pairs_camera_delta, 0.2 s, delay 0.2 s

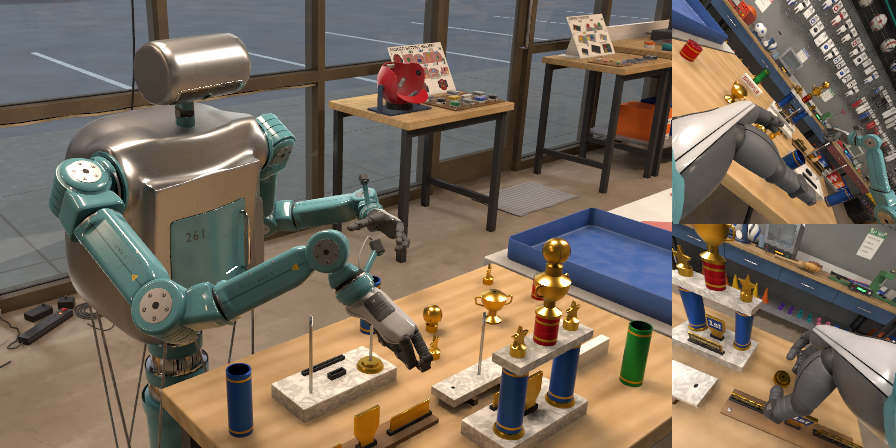R 116 220 1174, 30 79 54, 56 31 -77, 30, tips 16 16 107, 16 78 108, 6 43 74. L 89 26 1648, -43 29 -86, -89 -30 34, 96, tips 15 12 123, 21 -106 124, 4 -106 125. Base. Camera 781, 1 -93 -36

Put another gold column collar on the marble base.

R: position x=-1 y=+8 z=+5 rotation rx=-0.1 ry=+0.0 rz=-0.1 grip=-1 thumb thumb_x=+1 thumb_y=+0 thumb_z=+0 index index_x=+0 index_y=+0 index_z=+0 middle middle_x=+0 middle_y=+0 middle_z=+0 | L: position x=-1 y=+10 z=+4 rotation rx=-0.2 ry=+0.2 rz=-0.4
